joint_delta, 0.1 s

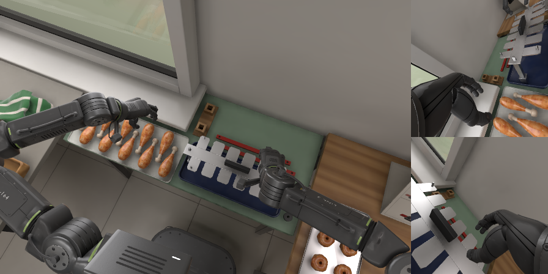R joints 125 47 -126 133 62 -57 83, 450 -121 971, 1 1 -100, 97 23 1, 42, tips 13 12 104, 20 66 106, 5 67 106, -9 34 54, -18 33 47. L joints 124 80 -124 126 86 -50 13, 446 260 967, 0 0 -100, -82 57 0, 42, tips 12 -12 104, 20 -66 106, 5 -67 105, -8 -34 56, -18 -33 51. Torso joints 671. Base. Camera 172 -74 1839, 32 15 -93, 39 -92 -2

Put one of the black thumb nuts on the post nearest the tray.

R486672509494546530248501t500500500i500500500m500500500r500500501l500500501 L499501499500498501500499t500500500i500501499m500500500r500499500l500500500 T501 B500500500
